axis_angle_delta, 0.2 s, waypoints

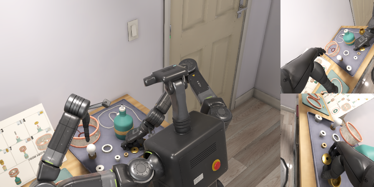R 376 12 753, 0 0 -100, 64 77 0, 29, tips 16 16 107, 16 78 108, 6 43 74, -10 40 66, -21 39 59. L 365 256 1055, 1 -1 -100, -90 43 -1, 96, tips 15 22 118, 21 -115 119, 4 -116 120, -13 -117 116, -28 -112 97. Base. Camera -534 694 1910, 63 -51 -58, -65 -76 -3

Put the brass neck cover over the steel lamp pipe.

right position: -0.1 0.0 -0.1; gripper: 2.2; thumb: 0.1 0.5 0.0; index: 0.0 -0.5 0.0; ring: 0.0 0.0 -0.1; little: 0.0 0.0 0.0
left position: 0.0 0.0 0.0; thumb: 0.0 0.0 0.0; index: 0.0 0.0 0.0; middle: 0.0 0.0 0.0; ring: 0.0 0.1 0.1; little: 0.0 -0.1 -0.1
